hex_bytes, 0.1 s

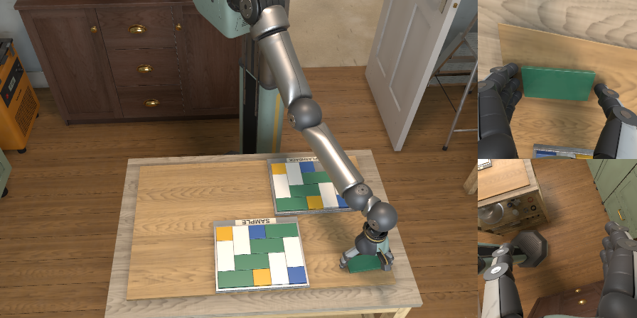R -469 730 1583, -9 80 -60, -99 1 17, 126, tips 0 -75 145, 23 74 147, 0 74 147, -23 74 147. L 372 1194 655, 1 100 1, -99 1 -16, 111, tips 0 65 145, 23 -62 147, 0 -63 147, -23 -63 147. Base. Camera 2063, 0 75 66, 100 0 0

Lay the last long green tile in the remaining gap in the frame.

8008008008008008000008008008008008008008008008008008008008008008008008008004468007BD80D80082380D80082580D80082580D800800800
